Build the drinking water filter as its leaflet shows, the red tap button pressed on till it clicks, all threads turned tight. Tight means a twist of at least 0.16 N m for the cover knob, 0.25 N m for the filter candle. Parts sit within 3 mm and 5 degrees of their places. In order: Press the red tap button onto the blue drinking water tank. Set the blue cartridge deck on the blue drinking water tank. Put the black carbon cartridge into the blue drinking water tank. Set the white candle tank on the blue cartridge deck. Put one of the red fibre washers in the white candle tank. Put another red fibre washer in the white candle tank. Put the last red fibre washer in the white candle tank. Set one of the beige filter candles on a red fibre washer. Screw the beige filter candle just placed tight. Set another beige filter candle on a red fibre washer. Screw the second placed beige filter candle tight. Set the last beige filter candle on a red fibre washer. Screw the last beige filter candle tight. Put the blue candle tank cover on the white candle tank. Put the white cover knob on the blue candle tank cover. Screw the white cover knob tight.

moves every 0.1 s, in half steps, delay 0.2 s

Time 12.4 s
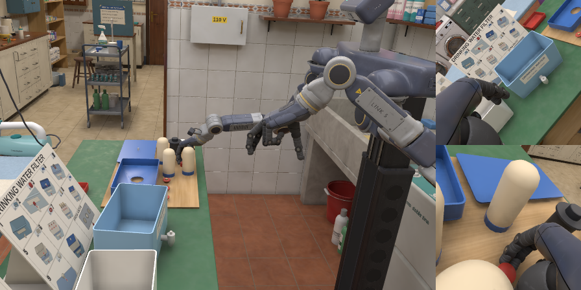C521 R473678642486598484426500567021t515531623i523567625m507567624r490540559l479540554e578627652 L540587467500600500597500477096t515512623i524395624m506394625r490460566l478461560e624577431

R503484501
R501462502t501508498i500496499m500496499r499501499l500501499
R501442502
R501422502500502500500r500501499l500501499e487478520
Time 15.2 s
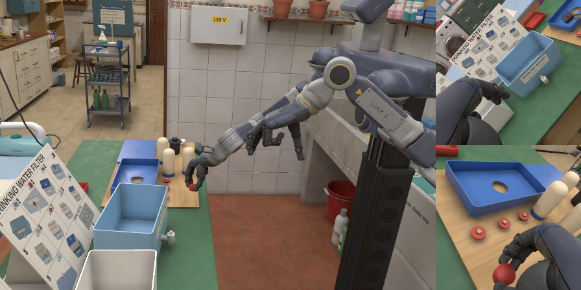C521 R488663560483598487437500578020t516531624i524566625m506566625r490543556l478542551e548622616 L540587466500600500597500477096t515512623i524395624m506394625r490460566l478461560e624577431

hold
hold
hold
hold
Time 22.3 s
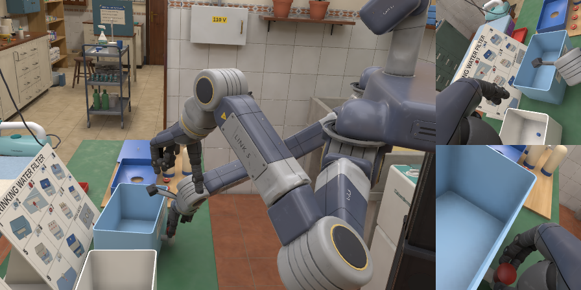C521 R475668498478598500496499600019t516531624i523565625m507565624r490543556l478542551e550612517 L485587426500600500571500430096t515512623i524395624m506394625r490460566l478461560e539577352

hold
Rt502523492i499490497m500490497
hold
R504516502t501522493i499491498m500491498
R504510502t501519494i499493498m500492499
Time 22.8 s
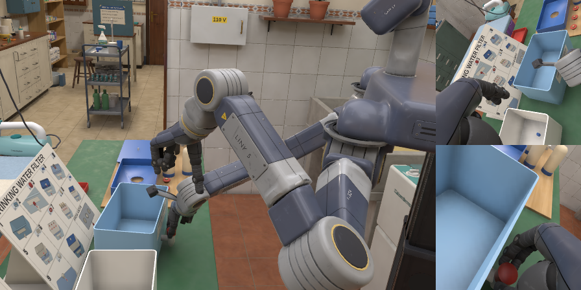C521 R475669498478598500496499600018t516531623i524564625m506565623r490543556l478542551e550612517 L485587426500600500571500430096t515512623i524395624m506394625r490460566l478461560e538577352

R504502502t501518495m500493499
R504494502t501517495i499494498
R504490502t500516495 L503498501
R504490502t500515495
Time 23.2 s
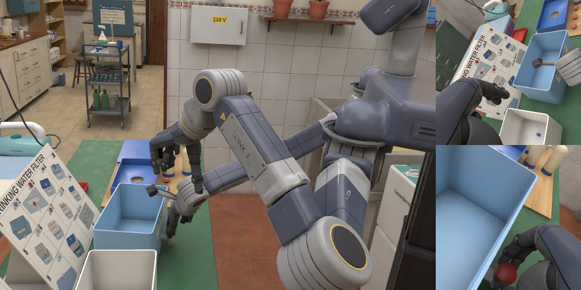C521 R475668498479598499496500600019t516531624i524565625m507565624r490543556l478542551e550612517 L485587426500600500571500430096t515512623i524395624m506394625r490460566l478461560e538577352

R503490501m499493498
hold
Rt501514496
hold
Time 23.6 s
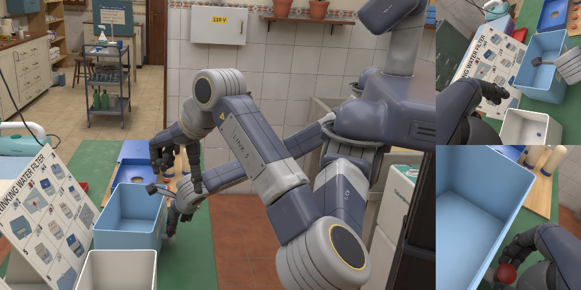C521 R475667498479598499496500600019t516531624i524565625m506566624r490543556l478542551e550612518 L485587426500600500571500430096t515512623i524395624m506394625r490460566l478461560e539577352

R503496501
R503492501
R503488501
hold
R504494502
hold
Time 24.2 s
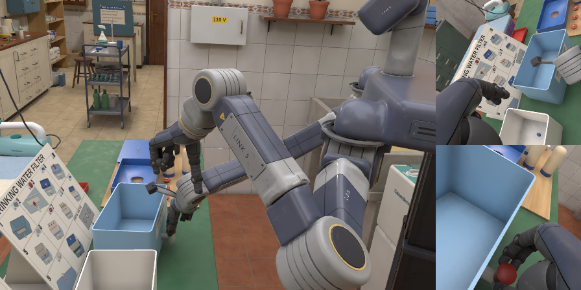C521 R475667498479598499496500600020t516531624i524565625m506565624r490543556l478542551e550612518 L485587426500600500571500430096t515512623i524395624m506394625r490460566l478461560e539577352

hold
R504502500
R504504500e497494499
R503506501
R501504502t501511497i499496499m500495499
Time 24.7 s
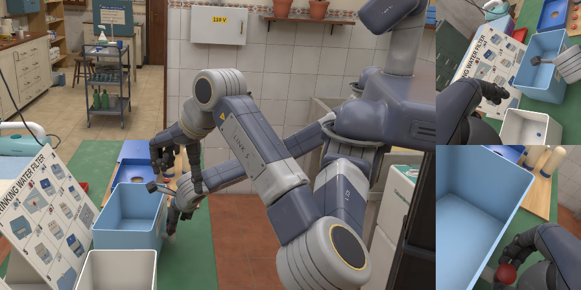C521 R475666498479598499496500600020t516531624i524565625m506565624r490543556l478542551e550612518 L485587426500600500571500430096t515512623i524395624m506394625r490460566l478461560e539577352

R503502501t500504499i500499500m500498500
R503498501498502501500t500499500i500501500m500501500
Rt500498500i500502500m500502500
R503498501501500502500t500497500i500503500m500503500
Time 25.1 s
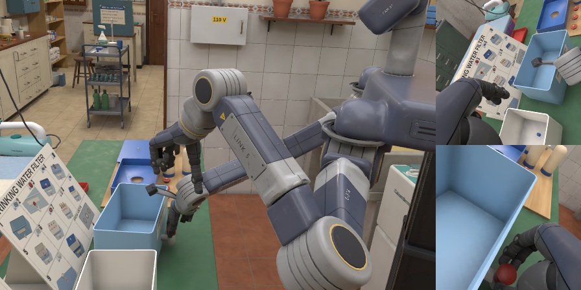C521 R475668498479598499496500600021t516530624i524566625m506566624r490543556l478542551e549612518 L485587426500600500571500430096t515512623i524395624m506394625r490460566l478461560e539577352

Rt500497500i500504500m500504500
R503500501500500500500t500493500i500505500m500505500r500498504l500498504
Rr500499503l500499503
R504496502m501502501r500498506l501498505
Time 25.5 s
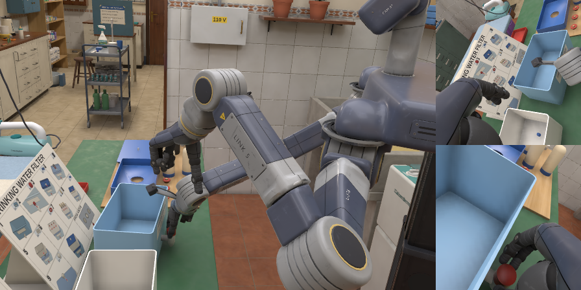C521 R475668498478598500496499600028t515526624i524569625m506569624r490543556l478542551e549612518 L485587426500600500571500430096t515512623i524395624m506394625r490460566l478461560e539577352

R504490502i500501500r500499504l500500503
R504484502500498500500t500505500i500496500m500497501r500499506l501499505
R506472510500496500500i500495500m500495500
R509464522500494500500t500505500i500495500m500495500
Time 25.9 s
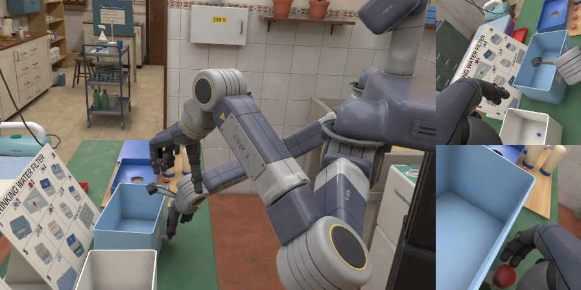C521 R475667498479598500496500600037t515521624i524573625m506573625r490541562l478540556e549611518 L485587426500600500571500430096t515512623i524395624m506394625r490460566l478461560e539577352

R514468548501490497500i500499500m500498500
R521474572500484496500t500507499i499497500m500497499r500500499l500500499
R527480589500480496500t500502500i500499500r500499500l500499500e536518591
R529486600502478496500t500506498i500496499m500496499r500500499l500500499e546516592
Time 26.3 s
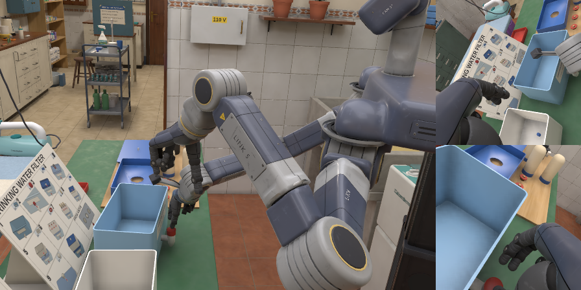C521 R476661501479598499492500600027t515526624i524568625m506568625r490540566l479539559e551613525 L485587426500600500571500430096t515512623i524395624m506394625r490460566l478461560e539577352

R531488603501478494500t500497501i501500500m500500501r500500501l500500501e554516587
R530486601501476494500e559512579
R530486601502476496500e562510572
R529486602502478496500t500499500i500501500m500501500e563504567
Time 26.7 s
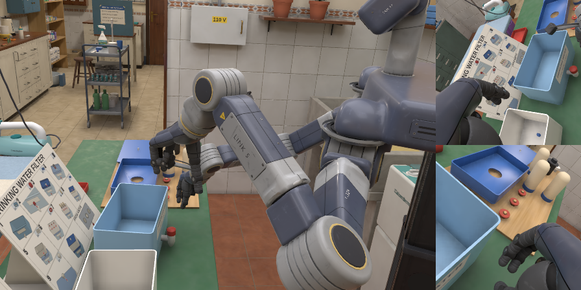C521 R482657524483599496475500597019t516531623i524565625m506565625r490540565l479539559e561617546 L485587427500600500571500430096t515512623i524395624m506394625r490460566l478461560e539577352

R529488602501478494500e564500561
R529488602502476496500e565498556
R530486601502476496500e564496550
R530486601502476496500e563492543
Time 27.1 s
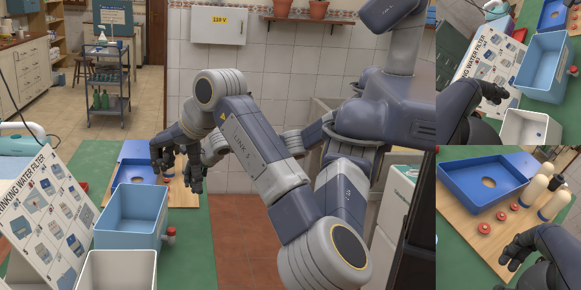C521 R487654544487599495460500592024t515527625i524566625m506566625r490540566l478539560e575618561 L485587426500600500571500430096t515512623i524395624m506394625r490460566l478461560e539577352

R529490600502476496500e559490538
R528496593502478496500e552490531
R523510575503480498500e543494520
R517526553503480498500
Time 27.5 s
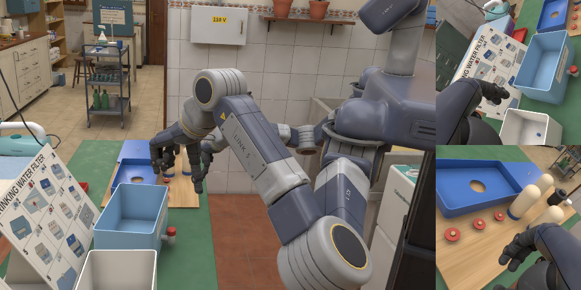C521 R494652569492600495442500581024t515527624i524567625m506566625r490540566l478539560e589617571 L485587426500600500571500430096t515512623i524395624m506394625r490460566l478461560e539578352

R508532528502484499500
R504530510502492499500
R503516501502496499500
R502504499
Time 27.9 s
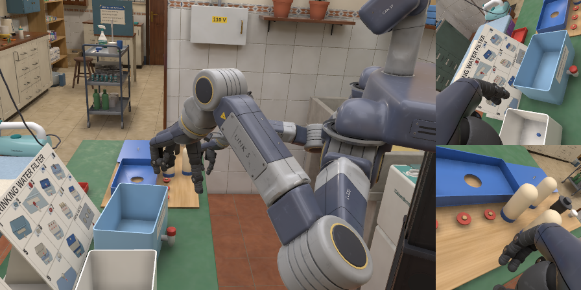C521 R497656582495600495431500572024t515527624i524567625m506566625r490540566l478539560e597616574 L485587427500600500571500430096t515512623i524395624m506394625r490460566l478461560e539577352

hold
hold
hold
B503495505
B509487514
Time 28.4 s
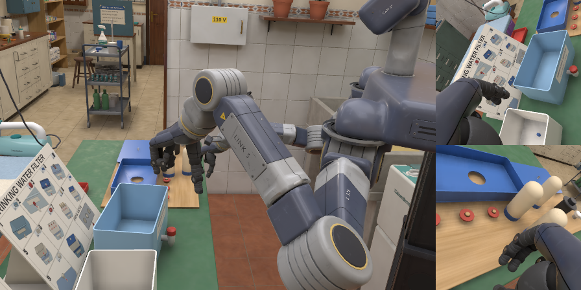C521 R497659582495600496429500571024t515527624i524567625m506566625r490540566l478539560e597617573 L485587427500600500571500430096t515512623i524395624m506394625r490460566l478461560e539577352

B515478524
B521470532
B527462540
B531456547
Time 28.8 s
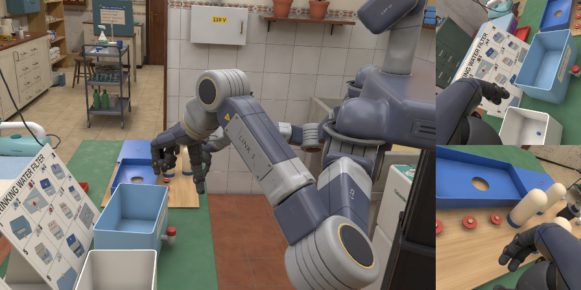C521 R492658582495600496427499568024t515527624i524567625m506566625r490540566l478539560e592617579 L486587427500600501574501433096t515512623i524395624m506394625r490460566l478461560e542577356

B535452552
B537449556
B538447558
B538447557
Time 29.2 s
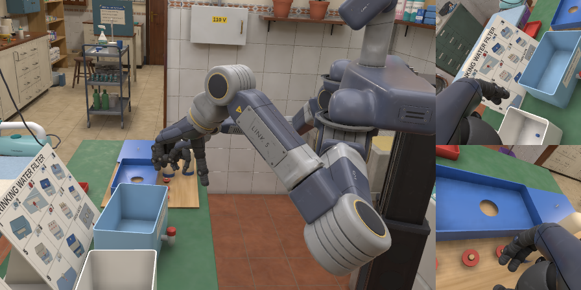C521 R474659588496600495419500559024t515527624i524567625m506566625r490540566l478539560e570617598 L486587433500600500581500442096t515512623i524395624m506394625r490460566l478461560e552577370

B538449555
B536452553
B532456548
B527462542
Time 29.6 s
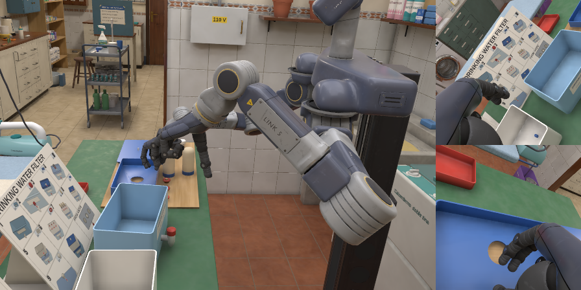C521 R447659590497600495410500544024t515527624i524567625m506566625r490540566l478539560e540617617 L486587440500600500590500457096t515512623i524395624m506394625r490460566l478461560e562577389

B522469534
B516477525
B510485515
B504494506
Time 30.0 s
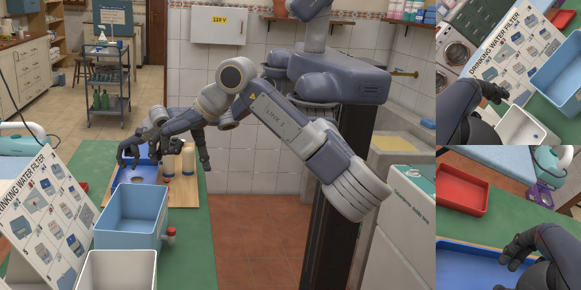C521 R423659588498600494404500529024t515527624i524567625m506566625r490540566l478539560e515617627 L485587446500600500596500471096t515512623i524395624m506394625r490460566l478461560e568577404

hold
hold
R499498510500496500500 L500508512t500492501i500511501m500508500 B500499500
R492502529502492499500 L492516533500498500500t500488501i500515501m500512500
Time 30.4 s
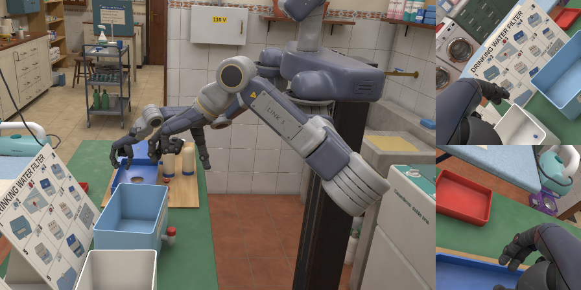C521 R419659588498600494404500527024t515527624i524567625m506566625r490540566l478539560e510617629 L485587447500600500597500474096t515512623i524395624m506394625r490460566l478461560e568578408

R486506556502488499500 L484530562500496500500t500487501i500513500m500512500
R483506574503482501500 L482540580500494500500t500488500i500511500m500512500
R480504585504476500500e512478530 L482548589500494500500t500487500i500512500m500512500e445488499
R480504588504474500500e505472530 L482552592500494500500t500488500i500512500m500512500e433484502
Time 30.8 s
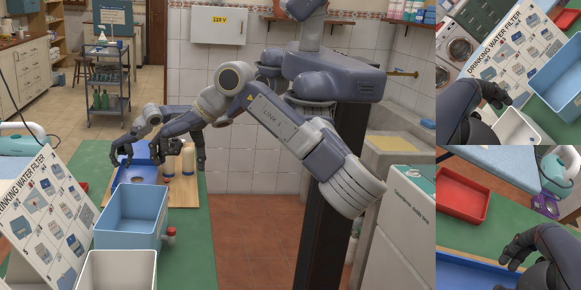C521 R417659593499600495402500521024t515527624i524567625m506566625r490540566l478539560e511616632 L483591453500600501597500475078t515501624i524409625m506405625r490460566l478461560e565578408

R479504586504476500500e502474522 L480552593498494501500t500488500i500512500m500512500e417486507
R482504577504478500500e497480514 L479552595499492503500t500490500i500512500m500512500e404490515
R487502558504484502500e496486509 L479552595501492502500t500491500i500505500m500512500e395494525
R493502535501490502500 L479552595500494500500t500491500i500505500m500505500e389498534
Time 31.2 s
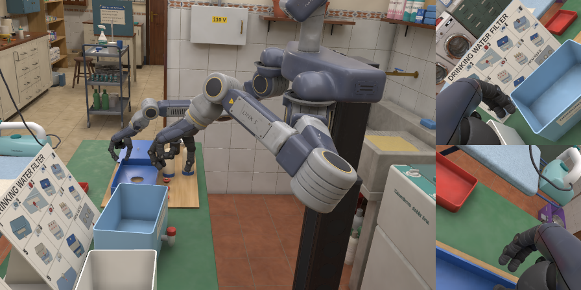C521 R412661613500600498400500503024t515527624i524567625m506566625r490540566l478539560e513611638 L478603473500600500598499480048t515486624i524424625m506421625r490460566l478461560e550575408

R498500515 L480552593500494500500t500497500i500503500m500505500e385502553
R500498504501498502500 L480552593501492502500t500496500e390508562
L480552593501492502500t500497499i500502499m500503499
R503498498 L480552593501492502500t501491498i499505499m500505498r500500498l501499498
